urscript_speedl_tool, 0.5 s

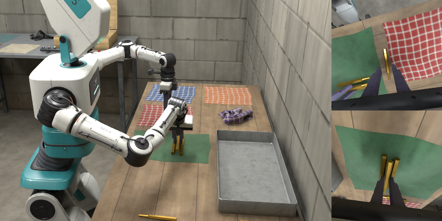R 55 837 1544, 5 87 50, -100 0 9, 15. L 9 784 1724, 0 100 0, 21 0 98, 34. Base. Camera 876, 0 41 91, 100 0 0

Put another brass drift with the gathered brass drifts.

speedl(in_tool([0.001, -0.001, 0.004, 0.00, 0.00, 0.00]), a=5) # right
rq_move(195) # right
speedl(in_tool([0.000, 0.000, 0.000, 0.00, 0.00, 0.00]), a=5) # left
rq_move(187) # left
set_base([0.000, 0.000, 0.000])
